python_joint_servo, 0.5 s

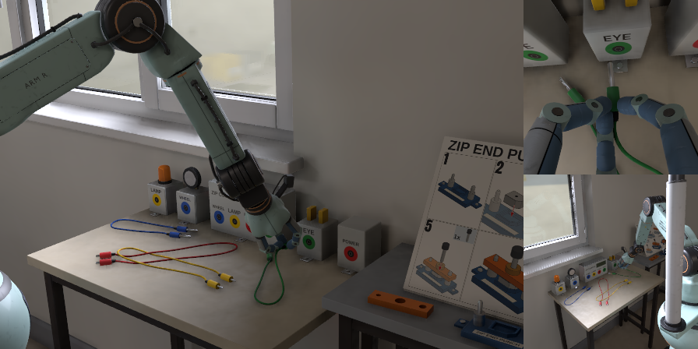R joints 21 50 98 109 22 -5, 610 -155 63, 59 12 -80, -36 -85 -39, 5, tips 0 -8 145, 10 11 145, -9 -3 142. Torso joints 286. Base. Camera -389 -1087 653, 68 67 -30, 70 -72 -3
arm.servo_j([0.358, 0.868, 1.706, 1.901, 0.383, -0.081])
arm.gripper.move(0.005)
arm.move_thumb(0.000, -0.008, 0.145)
arm.move_index(0.010, 0.011, 0.145)
arm.move_middle(-0.009, -0.003, 0.142)
torso.move(0.286)
base.move(0.000, 0.000, 0.000)

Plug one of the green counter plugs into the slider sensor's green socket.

arm.servo_j([0.320, 0.899, 1.695, 2.188, 0.313, -0.309])
arm.gripper.move(0.017)
arm.move_thumb(0.000, 0.013, 0.131)
arm.move_index(-0.016, -0.009, 0.125)
arm.move_middle(0.015, -0.010, 0.125)
